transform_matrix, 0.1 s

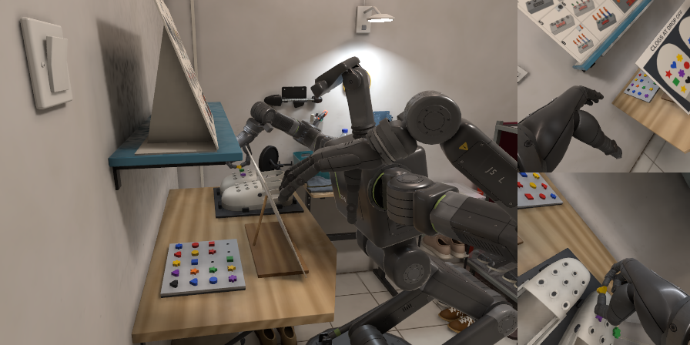R 389 -375 136, -1 -10 -99, 99 15 -3, 6, tips 18 31 107, 19 60 108, 6 44 66, -10 42 59, -21 40 54. L 353 362 279, 24 -14 -96, -83 48 -28, 96, tips 15 12 123, 21 -106 124, 4 -106 125, -13 -107 122, -28 -104 102. Base. Camera 569 913 514, -19 -94 -29, -98 20 -1
right matrix: -0.155 0.988 -0.013 0.389 0.983 0.153 -0.100 -0.375 -0.096 -0.028 -0.995 0.136; gripper: 0.006; thumb: 0.018 0.031 0.107; index: 0.019 0.060 0.108; middle: 0.006 0.044 0.066; ring: -0.010 0.042 0.059; little: -0.021 0.040 0.054
left matrix: -0.499 -0.832 0.242 0.353 -0.867 0.480 -0.136 0.362 -0.003 -0.278 -0.961 0.279; gripper: 0.096; thumb: 0.015 0.012 0.123; index: 0.021 -0.106 0.124; middle: 0.004 -0.106 0.125; ring: -0.013 -0.107 0.122; little: -0.028 -0.104 0.102
base: 0.000 0.000 0.000

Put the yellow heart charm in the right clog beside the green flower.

right matrix: 0.007 0.999 -0.047 0.381 0.997 -0.011 -0.076 -0.399 -0.076 -0.046 -0.996 0.138; gripper: 0.003; thumb: 0.018 0.032 0.106; index: 0.019 0.055 0.106; middle: 0.006 0.044 0.067; ring: -0.010 0.041 0.060
left matrix: -0.499 -0.832 0.241 0.353 -0.867 0.480 -0.136 0.362 -0.003 -0.277 -0.961 0.279
